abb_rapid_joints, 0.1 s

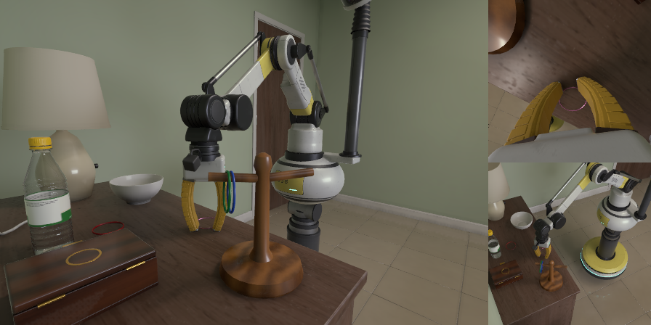R joints -13 59 124 0 90 -33, 721 155 5, 0 0 -100, 71 -70 0, 32. Torso joints 92. Camera 1051 585 253, -72 -68 -18, -69 73 1
MoveAbsJ [-12.6,59.5,124.3,0.0,89.9,-33.0], vmax, fine, tool0;
g_MoveTo 31.6;
Set_torso [92.1];

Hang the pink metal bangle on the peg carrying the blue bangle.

MoveAbsJ [-11.5,57.1,127.4,0.2,90.0,-33.9], vmax, fine, tool0;
g_MoveTo 31.0;
